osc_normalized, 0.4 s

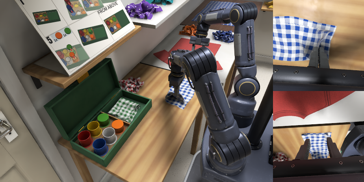R 371 -397 119, 0 44 -90, -100 -1 0, 41. L 376 -84 63, 0 0 -100, -1 100 0, 2. Base. Camera 93 744 802, 42 -65 -64, -87 -49 -8

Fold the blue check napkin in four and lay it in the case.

[0.000, 0.000, 0.000, 0.000, 0.000, 0.000, 0.26, -0.004, 0.184, -0.154, 0.007, -0.010, 0.001, 0.91, 0.000, 0.000, 0.000]
